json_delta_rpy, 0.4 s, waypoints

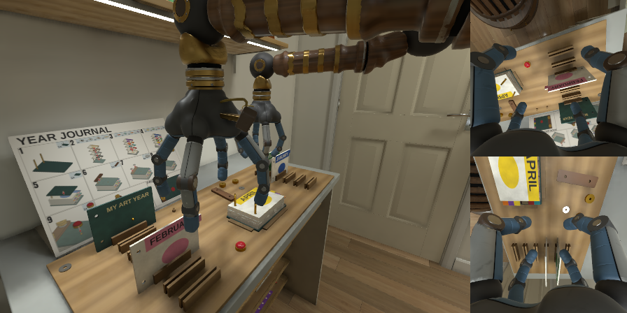R 630 -127 953, 0 0 -100, 71 -70 0, 86, tips 0 -58 179, 52 0 179, 0 48 179, -49 0 179. L 505 251 988, 0 0 -100, -46 89 0, 161, tips 0 90 179, 90 0 180, 0 -90 179, -90 0 179. Base. Camera 249 504 1168, 59 -75 -30, -79 -61 -1

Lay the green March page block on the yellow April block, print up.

{"right": {"position": {"x": 30.9, "y": -74.8, "z": 0.7}, "rotation": {"roll": 0.0, "pitch": 0.0, "yaw": -0.6}, "grip": 0.24, "thumb": {"thumb_x": 0.0, "thumb_y": 21.8, "thumb_z": -1.0}, "index": {"index_x": -21.8, "index_y": 0.0, "index_z": -0.9}, "middle": {"middle_x": 0.0, "middle_y": -20.4, "middle_z": -0.9}, "ring": {"ring_x": 20.8, "ring_y": 0.0, "ring_z": -0.9}}, "left": {"position": {"x": 0.2, "y": -0.4, "z": -0.1}, "grip": 0.92, "thumb": {"thumb_x": 0.0, "thumb_y": 10.0, "thumb_z": -1.0}, "index": {"index_x": 8.3, "index_y": 0.0, "index_z": -0.1}, "middle": {"middle_x": 0.0, "middle_y": -9.1, "middle_z": -0.1}, "ring": {"ring_x": -8.3, "ring_y": 0.0, "ring_z": -0.1}}, "base": {"forward": 0.1, "left": 0.1, "turn_left": 0.0}}
